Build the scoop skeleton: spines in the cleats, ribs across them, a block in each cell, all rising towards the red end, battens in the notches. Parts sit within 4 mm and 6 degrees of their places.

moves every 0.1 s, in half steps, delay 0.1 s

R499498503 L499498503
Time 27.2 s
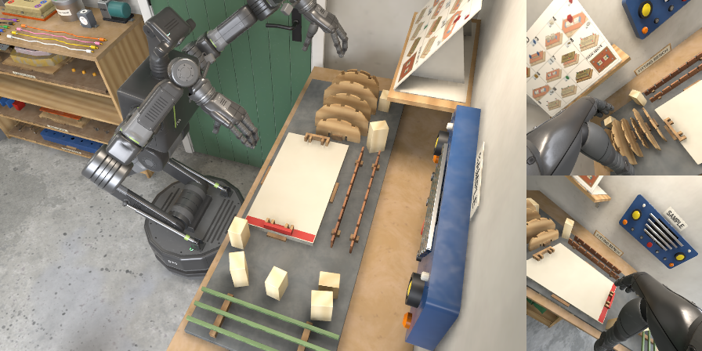C550 R468694453500600500593500463096t515488623i521606624m504606625r487607622l472604602e390684419 L535685531500600500407500536096t515512623i521394624m504394625r487393622l472396602e490679603

B503497500
B512489499
B523479498
B534470497
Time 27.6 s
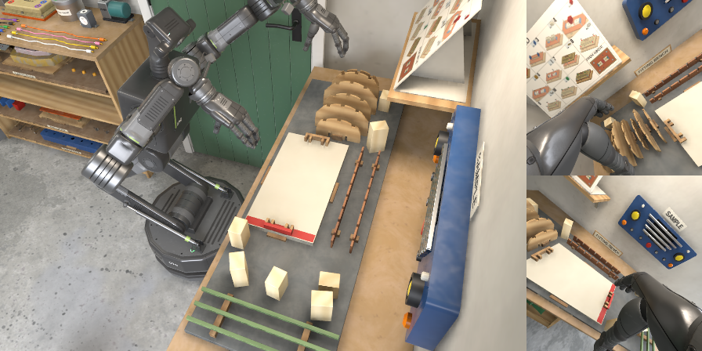C550 R469693451500600499593499463096t515488623i521606624m504606625r487607622l472604602e391684417 L536684529500600499407500537096t515512623i521394624m504394625r487393622l472396602e491679600

L503502485 B541464496
B543461496
B542462496
B538466497
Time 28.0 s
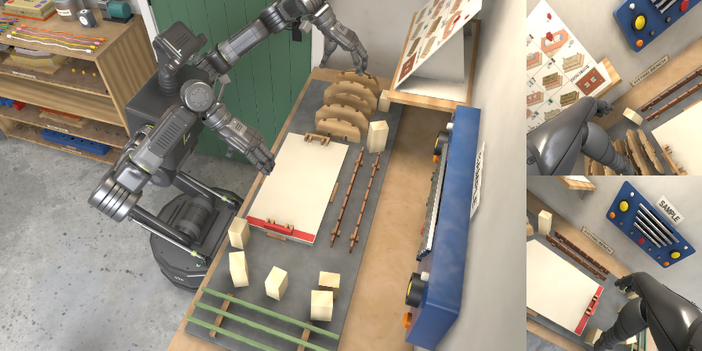C550 R479694427500600500593500462096t515488623i521606624m504606625r487607622l472604602e400684398 L548685504500600501407499538096t515512623i521394624m504394625r487393622l472396602e501679579

B530473498
B520483499
R494494510 B508493499
hold
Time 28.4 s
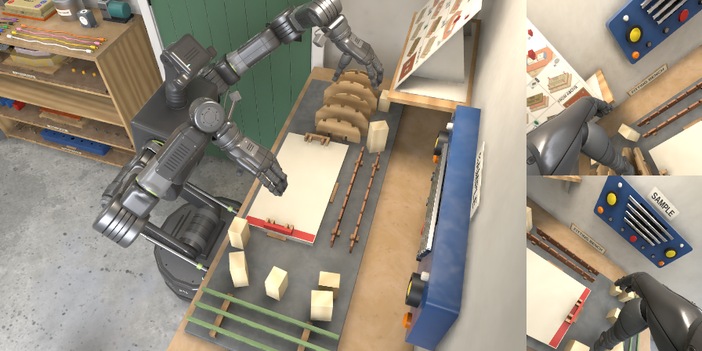C550 R485694412500600501592500462096t515488623i521606624m504606625r487607622l472604602e407683382 L554685489500600501408499538096t515512623i521394624m504394625r487393622l472396602e509679564

hold
hold
hold
hold
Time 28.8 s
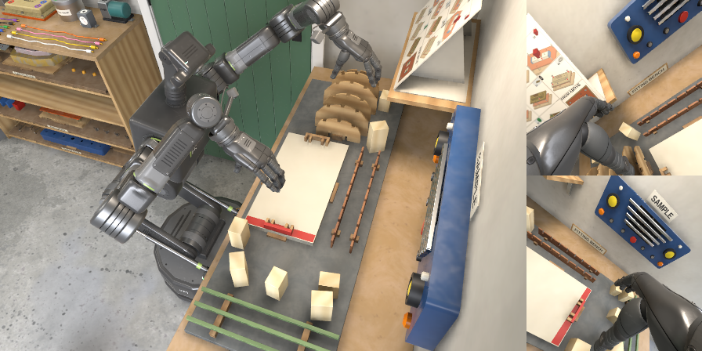C550 R484693414500600500592500462096t515488623i521606624m504606625r487607622l472604602e406683382 L553684491500600500408500538096t515512623i521394624m504394625r487393622l472396602e509679563

hold
hold
hold
hold
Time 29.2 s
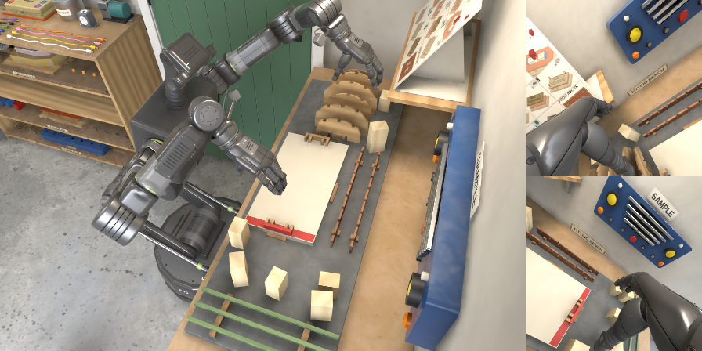C550 R484694413500600500592500462096t515488623i521606624m504606625r487607622l472604602e406684381 L554685490500600500408500538096t515512623i521394624m504394625r487393622l472396602e509679563

hold
E501502
E509515
E521534
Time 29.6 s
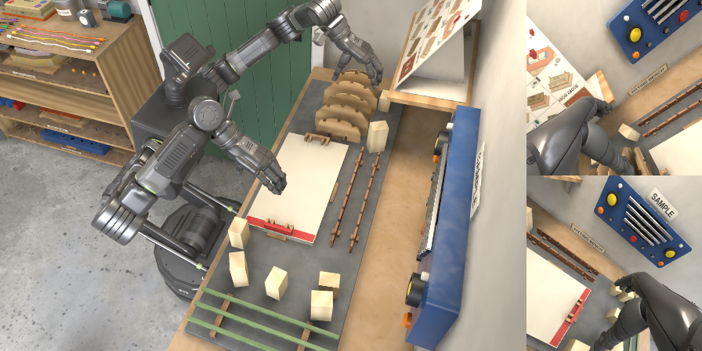C550 R484694413500600500592500462096t515488623i521606624m504606625r487607622l472604602e406684381 L554685490500600500408500538096t515512623i521394624m504394625r487393622l472396602e509679563

E528545
E523538
hold
hold
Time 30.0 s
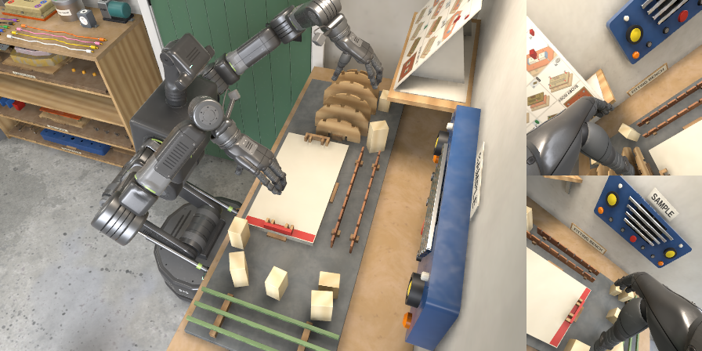C550 R484694413500600500592500462096t515488623i521606624m504606625r487607622l472604602e406684381 L554685490500600500408500538096t515512623i521394624m504394625r487393622l472396602e509679563

hold
hold
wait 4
Li501500500m501500500r500516501l500505502
Li502500500r500543492l502529507
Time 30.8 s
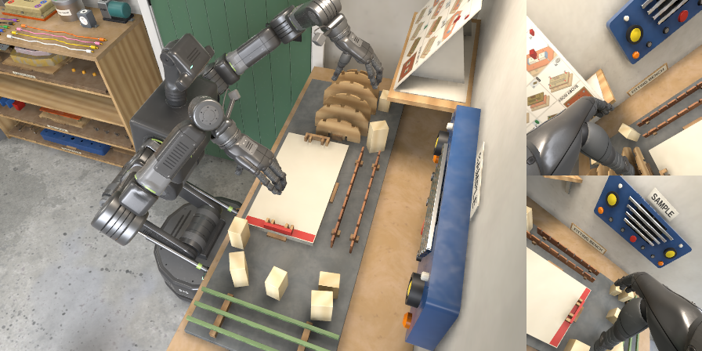C550 R484694413500600500592500462096t515488623i521606624m504606625r487607622l472604602e406684381 L554685490500600500408500538096t515512623i521394624m504394625r487394622l472396602e509679563

Li502500500m502500500r502561465l506557491
Lr503547448l507557463
Lr502521459l504531455
Ll501507469
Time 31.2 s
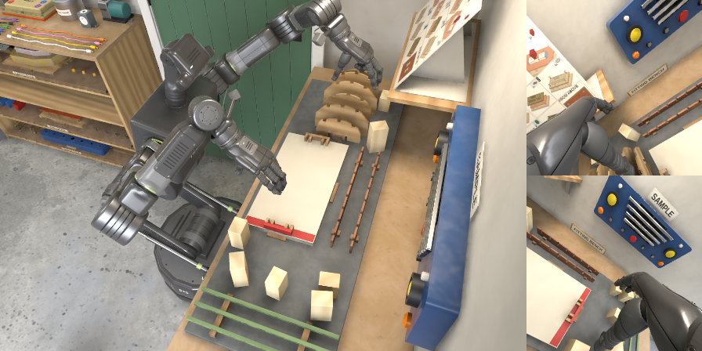C550 R484694413500600500592500462096t515488623i521606624m504606625r487607622l472604602e406684381 L554685490500600500408500538096t515512623i523394624m506394625r490460579l479461581e509679563

Ll500500490
Lr500499496l501500495
hold
Ri501500500m501500500r500484501l500495502 Ll500500498
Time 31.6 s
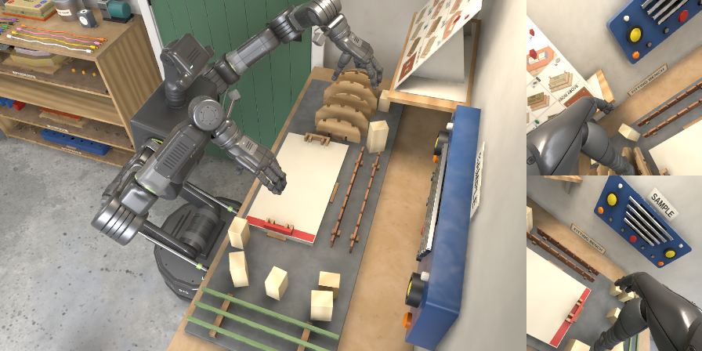C550 R484694413500600500592500462096t515488623i521606624m504606625r487607622l472604602e406684381 L554685490500600500408500538096t515512623i523394624m506394625r490460568l479461561e509679563

Ri502500500r500456492l502471507 Ll500500499
Ri502500500m502500500r502439465l506443491
Rr503454448l507443463
Rl504469455
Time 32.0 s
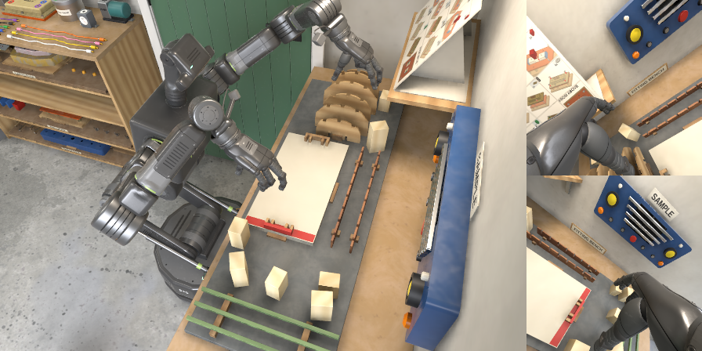C550 R484694413500600500592500462096t515488623i523605624m506606625r489549599l476556602e406684381 L554685490500600500408500538096t515512623i523394624m506394625r490460566l479461559e509679563

Rl501493468
Rl500500490
R499498503t500501500i500495501m500498500r500501496l501500495 Lt500498500i500505501m500502500
R510510503t500507501i500490501m500493500r500501496 L500514500t500493501i500510501m500507500
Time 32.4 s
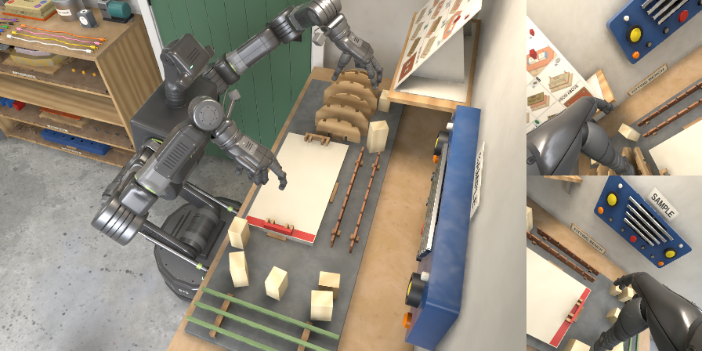C550 R484694413500600500592500462096t515488623i523605624m506606625r490539570l479538562e406684381 L554685490500600500408500538096t515512623i523395624m506394625r490460566l479461559e509679563

R525526503t500511501i501486501m500488500l500501498 L504538494t500488501i501514501m500512500
R546548501t500515501i501488500m500488500 L509568490t500486501i501512500m500512500
R563562501t500512500i500489500m500488500 L513590484t500488500i500511500m500512500
R572574501t500512500i500489500m500488500 L515602483499500498500t500489500i500511500m500512500e522546517
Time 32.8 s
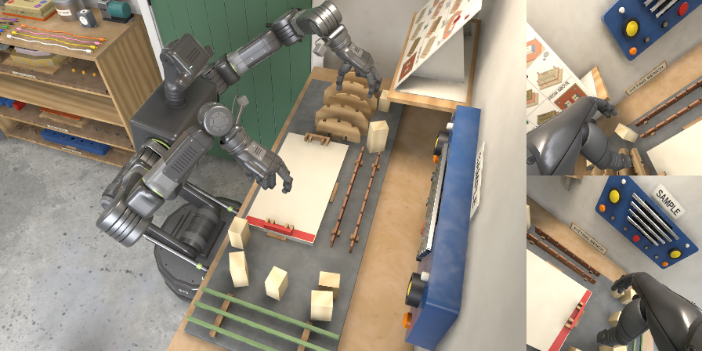C550 R491700413500600500592500462074t515502624i524589626m506593625r490540566l479539559e409685381 L555694489500600500408500538074t515498625i524411626m506407625r490460566l479461559e511682564

R574576503499500498500t500513500i500488500m500488500 L514606481t500488500i500512500m500512500
R574576501t500513500i500489500m500488500 L513606484t500487500i500511500m500512500
R574576501t500511500i500488500m500488500e547520505 L512606482t500489500i500512500m500512500
R574578501t500509500i500488500m500488500e548520507 L514606481t500490500i500512500m500512500
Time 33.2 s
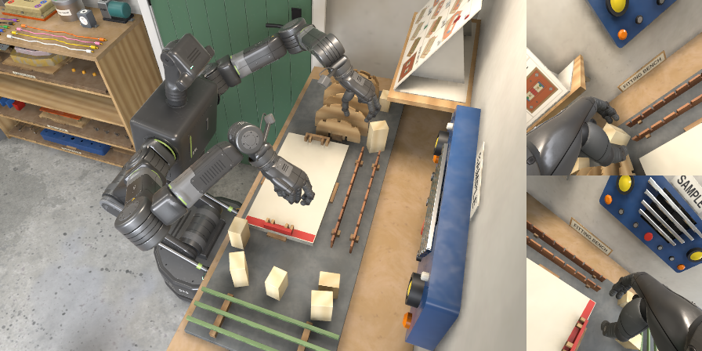C550 R506715413500600500592500462044t515517624i524574626m506578625r490540566l479539559e418689381 L558715485501600500408501538044t515483624i524425626m506422625r490460566l479461559e516692567

R574578503499500498500t500509500i500494500m500489500e551524508 L513608480t500491500i500506500m500511500
R576578502t500508500i500496500m500495500e554526511 L511606480499500498500t500492500i500504500m500505500
R576578502t500504500m500496500 L512600482t500496500m500504500
R574574501t500500499i500498500m500499500 L510580487t500499500i500503500
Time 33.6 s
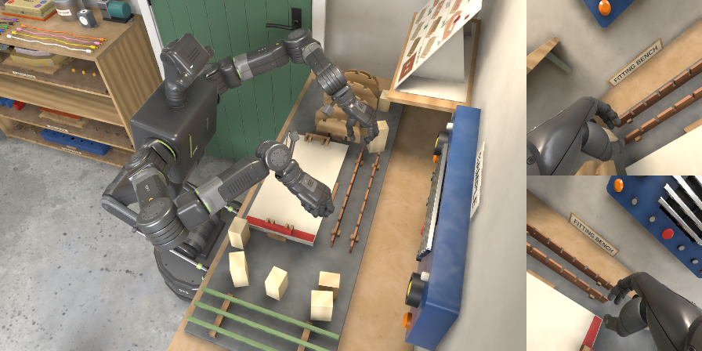C550 R521731413500600500592500462023t515527625i524565626m506566625r490540566l479539559e428693382 L561736480501600500408501538024t515473625i524435626m506434625r490460566l479461559e519702566

R569570500t500505499i499496499m500495499r500500499l500500499 L505560491t500495499i499504499m500505499r500500498
R551558499t500501500i500499500m500499500r499500500l501500500 L501532497t500498500i500500499m500501500r500500499
R530546501t500504499i500498499m500498499r500500499 Li500499500m500499500
R512524502499500496500t500499500i500502500m500502500r500500501l500500501 Lt500501500r500500501
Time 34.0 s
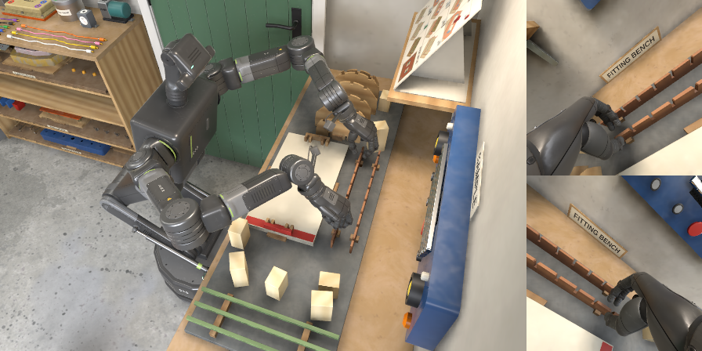C550 R533745412500600500592500462018t515530624i524563625m506563625r490540566l479539559e438699386 L562747479501600500408501538018t515470624i523437625m506437625r490460565l479461559e521708566

R503510501m500501500 L496496501
hold
hold
Rr500500499
hold
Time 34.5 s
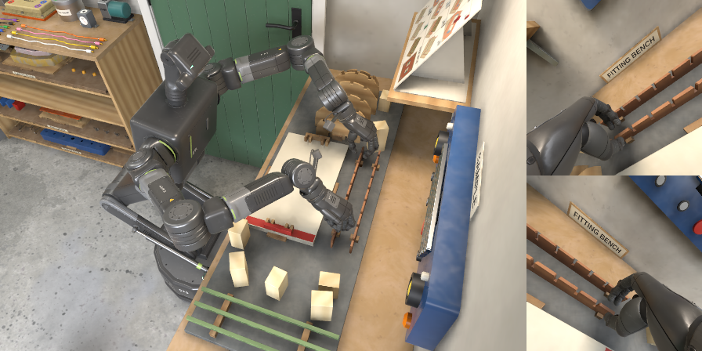C550 R535747412501600499592498462020t515529624i523564625m506564625r490540567l478539560e440701386 L562747479501600500408501538020t515471624i524436625m506436625r490460566l479461559e521708566

hold
R496494501 L496494501
hold
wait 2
R499514503 L500514500e500502500
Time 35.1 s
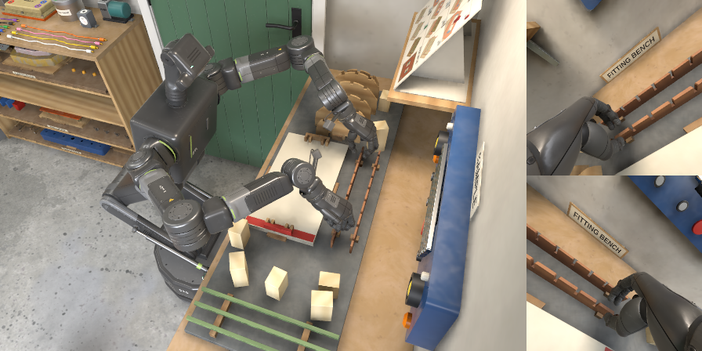C550 R534747412501600499592498462020t515529624i523564625m506564625r490540566l478539560e439701386 L562747479501600500408501538020t515471624i524436625m506436625r490460566l479461559e521708566

R500530500t500501500i500498500m500498500 L502530499t500497500i500503500m500503500
R500540500501500502500t500503500i500496500m500496500 L502540499t500498500i500502500m500501500
R502536499 L499536498t500493499i500504499m500503499r500499498l500499499
R500520500t500501500i501500500m500501500 L498522501t499500500i500501500m501500500r500499500l500500501
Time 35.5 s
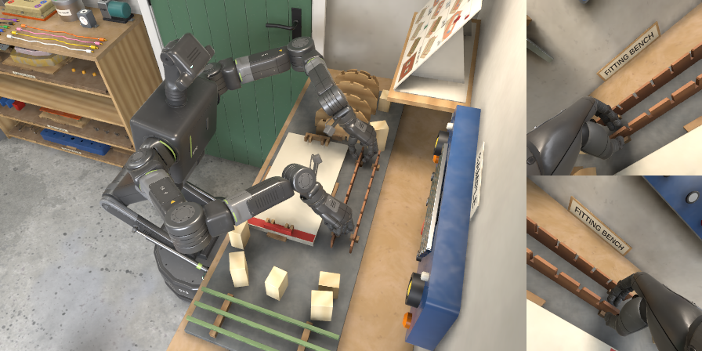C550 R535753412501600500592499462015t515531624i523562625m506561625r490540566l478539560e440703385 L562753478501600500408501538016t515468624i524438625m506437625r490460566l479461559e521710566

R498508501t500503499i500498499m500499499l500500499 Lt500497499i500502499m500502499l501500500
Rt500500501i500499500m500499500l501500500 L498498501t500501500i500500501m500501500r500500501l500500501
Rt500499500m500499500 Lt500499500i500501500
Rt500504499i500498500m500498500r500500499l500500499 Lt501495499i499502499m500502499r500500498l500500498
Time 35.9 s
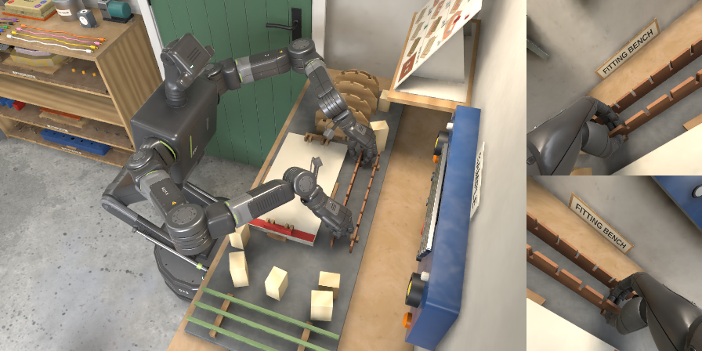C550 R535755412501600500592499462013t515532624i524560625m506560625r490540566l479539560e440704385 L562755478501600500408501538012t515466624i524440625m506439625r490459566l479461560e521711566

Rt500504500i500497500m500497500r500500501l500499500 Lt500498501i500505500m500504501r500501500l501500500
Rt500503501i500496501m500496501l500499500 Lt500498501
Rt500501501i500496500m500496500r500500501l500500501 Lt499498501m500504501r500500501l500500501
Rt500503500i500494500m500495500 Lt500496500i500506500m500505500
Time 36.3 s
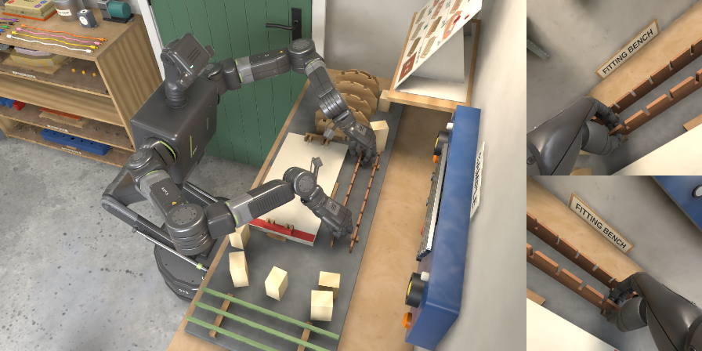C550 R535755412501600500592499462006t515536624i524557626m506557625r490540566l479538560e440704385 L562755478501600500408501538006t515464624i524444626m506442626r490460566l479461559e521711566

Rt500505500i500494500m500495500 Lt500500499m500506500
Rt500501500i500498500m501500500 Lt500497499i500502499m500501499
Rt500505498i499497498m500499498r500500499l501500499 Lt501491497i499502498m500502498r500500499l500500499
Rt501509496i498495497m500497497r500500497l501500497 Lt501486496i499503498m500502498r500500497l501500497
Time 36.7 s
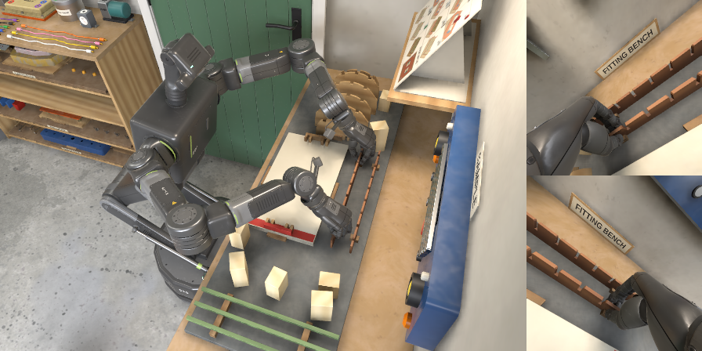C550 R535755412501600500592499462003t515536625i524554627m507555626r490540566l478539560e440704385 L562755478501600500408501538004t515464625i524446626m506446626r490460566l478461560e521711566

Rt501512496i498495497m499495498 Lt501486496i498505498m500504498
Ri499495497r500500497l501500497 Lr500500497l501499497
R496494501i499495497r500500497l501500497 L499494503t501488496i498506498r500500497
R496480501i499495497m500497498r500500497 L499480503r500500497l500500498
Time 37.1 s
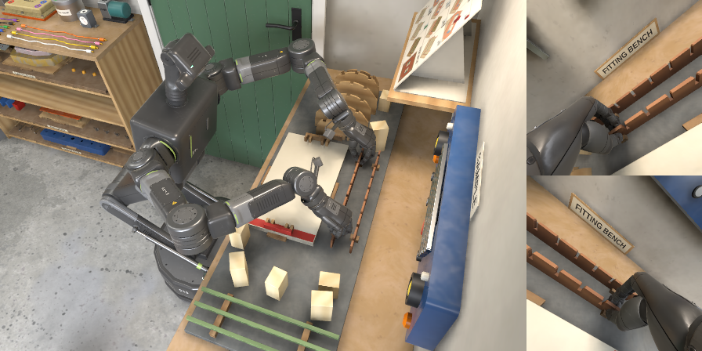C550 R535755412501600500592499462001t515537624i524553626m506554625r490540562l479539556e440704385 L562755478501600500408501538002t515462624i523446626m507445625r490460562l479460556e521711566

R496460501i499495497r500500497l500500498 L499462503r500500497l500500498
R494440502i499495497r500500497l500500498 L498442501
R489434504i499496497l500500498 L491434504r500499497l500499498
R461446516m500498499r500501498l500501498 L461446516501500502500e493472514
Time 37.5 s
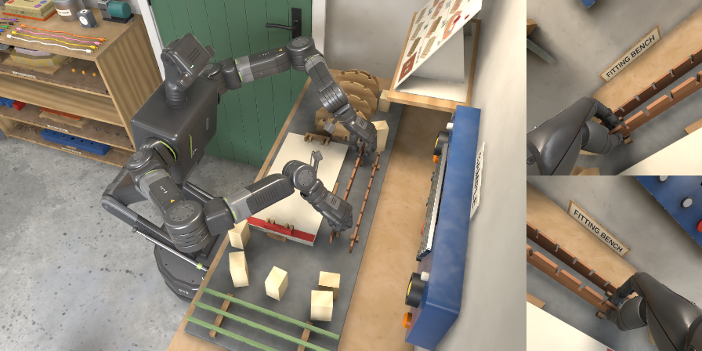C550 R534747412501600500592499462001t515536624i524553626m506553624r490540559l479539554e440702386 L562747478501600500408501538002t515462624i523445626m507445625r490460559l479460554e521709566

R429464528502500499500e459476484 L428458531e488470535
R406478540 L404472541503500501500m499505497r500499499l500499498
R399484543503500501500i498493498m500496499r499501499l500501499 L399478543
R401490542503500501500 L402488541
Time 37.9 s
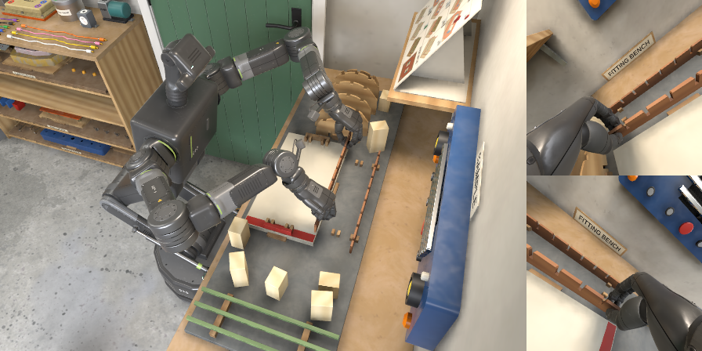C550 R521741418502600500592499462002t515538624i524554625m506555625r491541558l479540552e433697383 L549740484501600501408501538002t515462624i523445626m507445625r490459557l478459552e519703571

R409496536 L410494538503500501500r499499499
R435512526r500501499l500501499 L435510526
R463524515 L461522516e496500512
R485522506503500501500 L486522508
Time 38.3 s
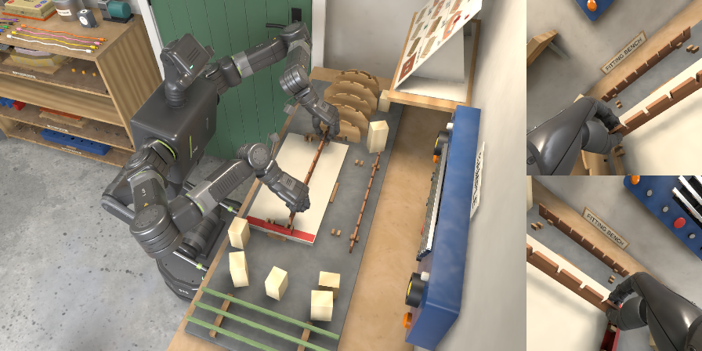C550 R506741424502600501592499462002t515537624i524554626m507554625r490542557l478541551e424697380 L533740491501600501408501538002t515462624i523445626m506445625r490458556l478458551e517702578

L495508504
R498500501
L496498501
hold
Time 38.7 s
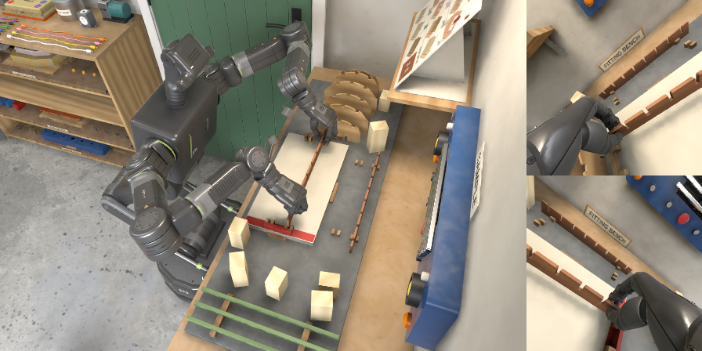C550 R505744425501600502592500462002t515537624i524554626m507554625r490542556l478542551e423698379 L532742491501600502408500538002t515462624i523445626m506445625r490458556l478458551e517702579

R498498501499500498500 L498498501499500498500
R498498501499498496500 L496498501498500494500
R498500501498498494500 L494500502498498494500
R498502501 L496502501
R498504501 L498506501
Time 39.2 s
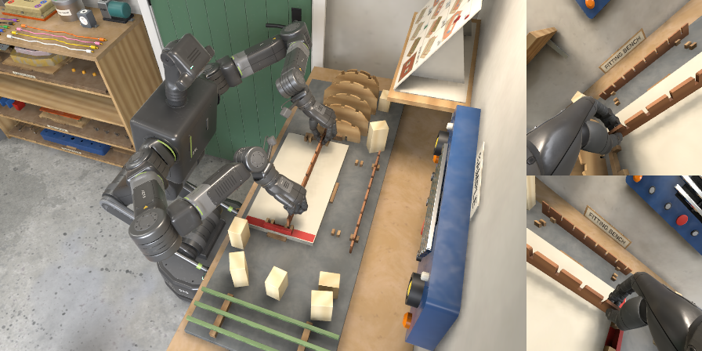C550 R505744425503600501593498462002t515537624i524554626m507554625r490542556l478542551e422699379 L532742491503600501408503538002t515462624i523445626m506445625r490458556l478458551e516703579

R498506501 L498508501
R497506499 L497508499
R497506497 L497506497
R496506495 L496506495
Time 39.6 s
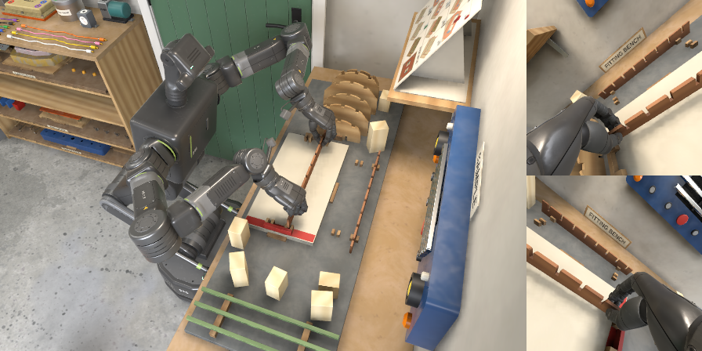C550 R505746425504600501593497462002t515537624i524554626m507554625r490542556l478542551e422699378 L532744491503600501407503537002t515462624i523445626m506445625r490458556l478458551e517703579

R497508497 L497506497
R497508499 L497508499
R498510501498500501500 L498510501
R498508501 L499512503
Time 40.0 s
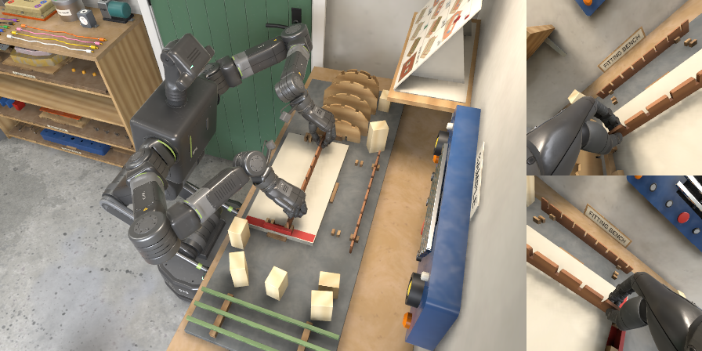C550 R505747424504600501593497463002t515538624i524554626m507554625r490542556l478542551e422700378 L532746491503600501407503537002t515462624i523445626m506445625r490458556l478458551e517704579

R499506503498500501500 L499510503497500499500
R499506503498500501500 L499510503
R499506503 L499510503498500501500
R499506503498500501500 L499512503
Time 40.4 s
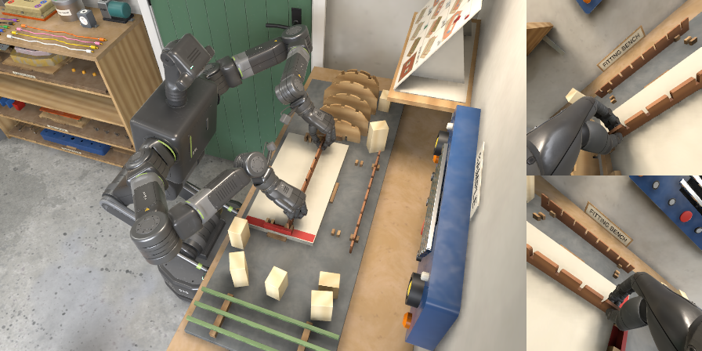C550 R505749424503600500593497463002t515537624i524554626m507554625r490542556l478542551e423701378 L532748491504600499407504537002t515462624i523445626m506445625r490458556l478458551e517706579

R499504503e503494503 L499510503498500501500
hold
hold
hold
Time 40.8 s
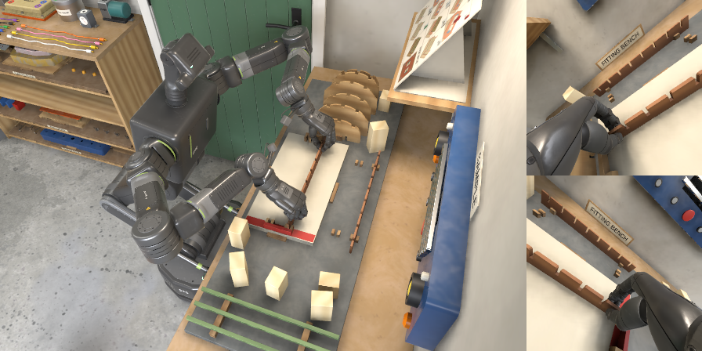C550 R505750424503600499593497463002t515537624i523554626m507554625r490542556l478542551e423700378 L532750491503600499407503537002t515462624i523445626m506445625r490458556l478458551e517707580

Rt502509497i499494497r500501499 Lt500490497m499504499
R498496501t501504499i500497499m500498499 L498496501t500496499i500503499m500502499
Rt500499500i500501500m500501500r500499500 Lt500501500i500499500m501500500
R498494501r500499501 L498494501m500499500
R498494501t500499500i499502500m500502500 Lt500501500i500498500m500498500
R498490501t500498500i500502500m500503500 L498490501t500502500i500498500m500497500
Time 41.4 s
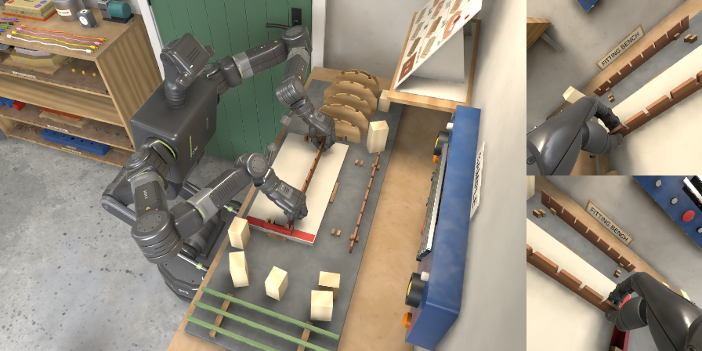C550 R505750424503600499593497463005t515536624i524555626m507555625r490542556l478542550e423700378 L532750491503600499407503537005t515463625i523444626m507444625r490458556l478458551e517707580

R498472501t500496500i500504500m500504500 L499472503t500504500i500496500m500496500
R504452499t500498500i500504500r500499504l500500503 L504450500t500502500i500497500m500499500r500502503l500501501
R529450491t500494500i500507500m500506500l500499503 L530448488t500506500i500493500m500495500r500502506l501502505
R558460479t500497500l501498506 L559460476t501504500i500495500r500500505l500501504
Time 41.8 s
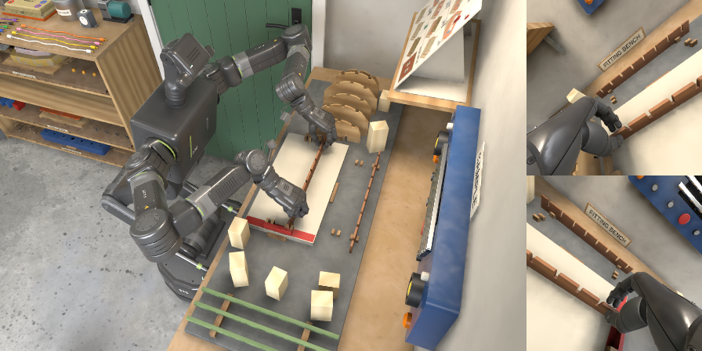C550 R505746424503600499593497463011t515533624i524559626m507559625r490541557l478542551e423698379 L532746491503600499407503537011t514466625i523441626m507440625r490458557l478459551e517705580

R588484467r500499505l500499503 L587486465m500496500r500500503l500501503e510498461
R604500458 L603500461500502500500t500501500r500500502l500500502e513504456
R608510457500502500500r500500504l500500502e561506529 L608508459500502500500r500500502e514510449
R606508458r500500502 L608508459r500500502l501500502e514512443
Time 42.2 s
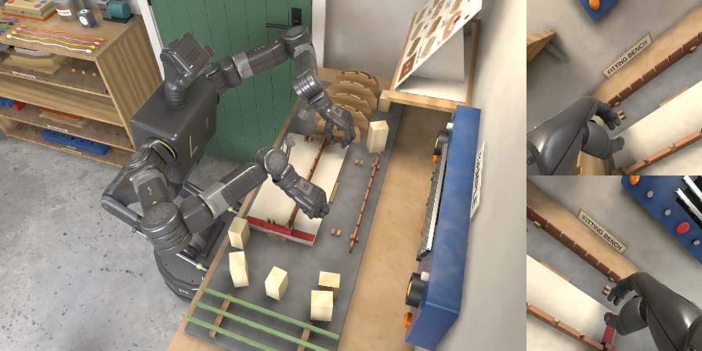C550 R520741418502600499593498463019t515530624i524564626m507564625r490540564l478540556e431698382 L547741485502600499407502538019t515470625i523436626m507436625r490459562l478460556e518704573

R605506460m499500500 L606508458r500500502
R597512461r500500501l500500501 L597510461499500498500r500500502l500500502
R574516470 L574516470l500500502
R546518481 L548518481
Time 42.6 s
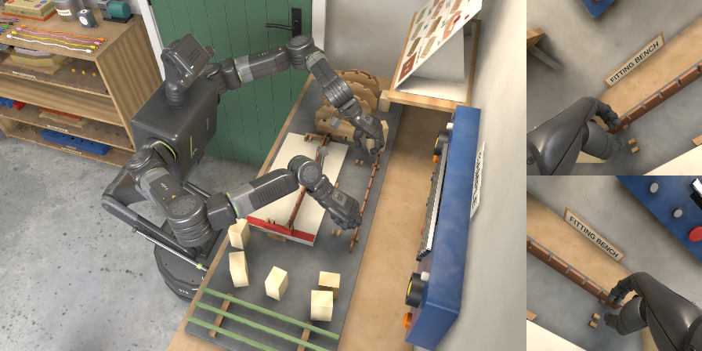C550 R541743410502600500592498462019t515530624i524564626m506564625r490540566l478540558e443700389 L568743476502600499408502538020t515470625i523436626m507436625r490459565l478461558e521706561

R521510494l501499501 L520512492499500498500
R506502498
hold
R496500501500500500500 L499498503
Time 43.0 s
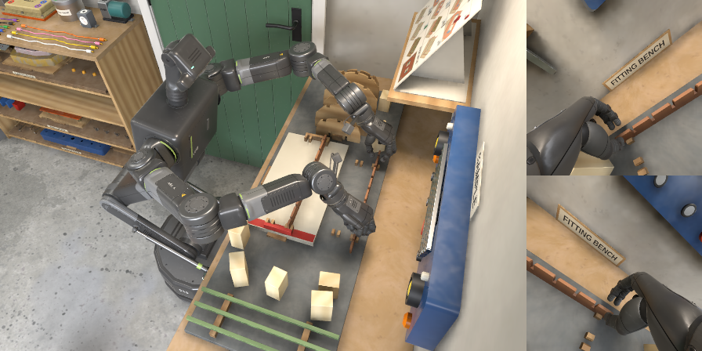C550 R547746407502600499592498462019t515530624i524564626m506564625r490540566l479539559e448702391 L575746473502600499408502538020t515470625i523436626m507436625r490459566l478461559e521708557

hold
R498508501 L501508502
R501524502 L498524501501500502500
R499536503501500502500t500501500i500498499 L498538501t500498500i500502500m500501500
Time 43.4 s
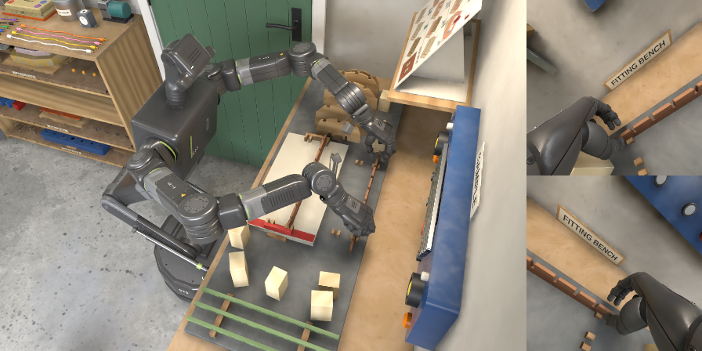C550 R547747407502600499592498462019t515530624i524564626m506564625r490540566l479539559e448702391 L575747473502600499408502538020t515470625i523436626m507436625r490459566l478461559e521709557

R499540503t500506499i500496499m500498499r500500499 L498542501t501494499i500504499m500503499r500500499l501500499e502516499
R498530501t500502500m500498500r499500500 L499530503t500497500m500502500r500501501l501500500
Rt500502500i500499500m500499500 L499514503t500497499r500501500
Rt500505499i500498500m500498500r500500499l500500499 Lt500495498i500503499m500503499r500500499l500500499
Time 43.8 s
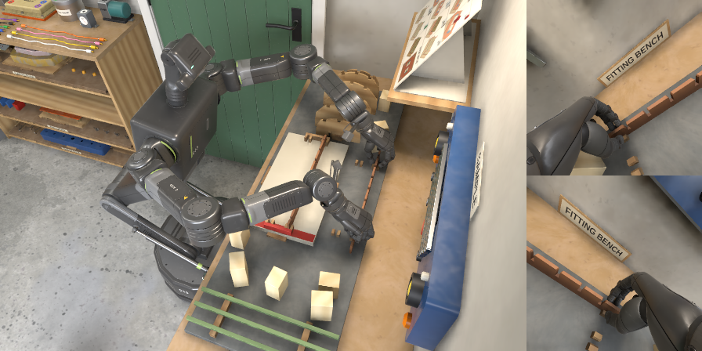C550 R547754407501600500592499462014t515533624i524561625m506563625r490540566l479539559e448705391 L575754473501600500408501538013t515467624i523439625m507438625r490459565l479461559e522711557

Rt499500500i500501500m501500500r501500500l500500501 Lt500499500i500499500m500501500r500499500l500500501
Rt500503499i500498500m500498500r500500499l501500500 Lt500497499i500501500m500502499r500500499l500500499
Rt500499500r500500501l500500501 Lt500500501i500502501m500504501r500500501l500500501
Rt500503500i500496500m500496500 Lt500499501
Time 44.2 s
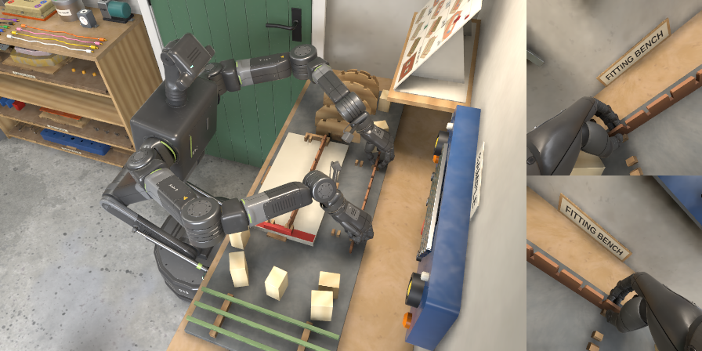C550 R547755407501600500592499462011t515535624i524561625m506562625r490540566l479539559e448705391 L575755473501600500408501538010t515464623i523440625m507440625r490459565l479461559e522712557

R499498503t500502501i500496500m500496500 Lt500499501i500504500m500504500
Ri500496500m500496500 Lt500497501i500505500m500506500
Rt500503500i500496500m500496500 Lt500496500i500505500
R498498501t500500499i499500500m500496500 Lt500501500i500505500m500500499
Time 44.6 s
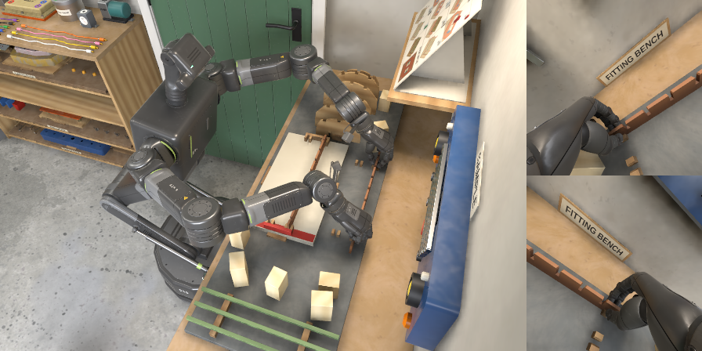C550 R547755407501600500592499462005t515537624i524556625m506557625r490540566l478539560e448705391 L575755473501600500408501538004t515463625i524444626m507444626r490460566l478461560e522712557

Rt500501500i500499500m501500500 Lt500494498i500502499m499502498
Rt500506498i499497499m500499499r500500499l501500499 Lt501489496i499503498m499504497r500500498l500500498
Rt501511497i499495498m500497498r500500497l501500497 Lt501485495i499504498m499506498r500500497l501500497
Rt501512496i499494498m499495498 Lt501487496i499505498r500500497
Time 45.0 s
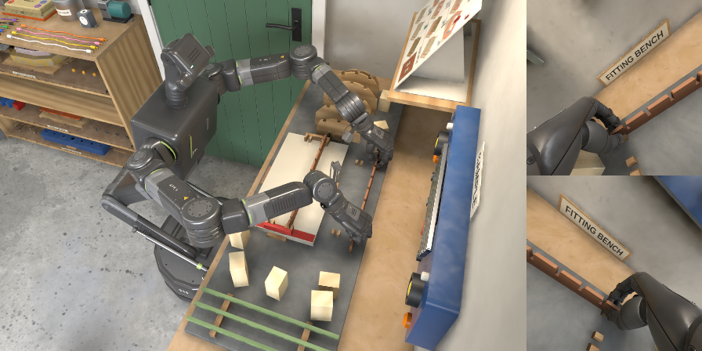C550 R547755407501600500592499462004t515537624i524555626m507556625r490540566l479539560e448705391 L575755473501600500408501538003t515463625i524446626m506445625r490460566l478461559e522712557

Rr500500497l501500497 Lr500500497l501499497
Ri499494498m499495498r500500497l501500497 Lm500506497r500500497
Rr500500497 Li498506498r500500497l500500498
R498486501r500500497l500500498 L498486501r500500497l500500498
